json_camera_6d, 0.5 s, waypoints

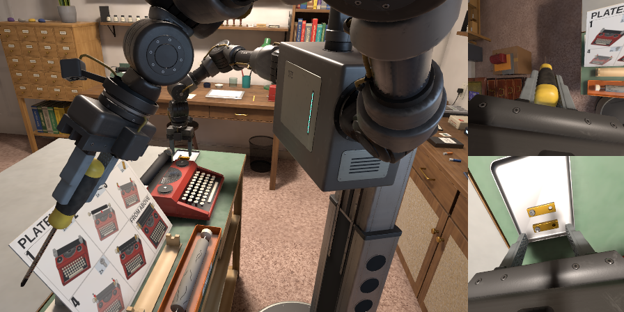R -237 -15 1439, -2 90 44, 99 8 -13, 68. L -205 46 413, -54 84 12, 32 7 95, 29. Base. Camera 1472, 2 -90 -44
{"right": {"position": [-0.237, -0.015, 1.439], "rotation": [0.151, -0.429, 0.891, 0.988, 0.082, -0.129], "gripper": 0.068}, "left": {"position": [-0.205, 0.046, 0.413], "rotation": [-0.783, -0.545, 0.300, 0.316, 0.067, 0.946], "gripper": 0.029}, "base": [0.000, 0.000, 0.000]}

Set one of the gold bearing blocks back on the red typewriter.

{"right": {"position": [-0.239, 0.015, 1.454], "rotation": [0.152, -0.429, 0.891, 0.988, 0.083, -0.129], "gripper": 0.068}, "left": {"position": [-0.205, 0.046, 0.413], "rotation": [-0.783, -0.545, 0.300, 0.316, 0.068, 0.946], "gripper": 0.000}, "base": [0.000, 0.000, 0.000]}
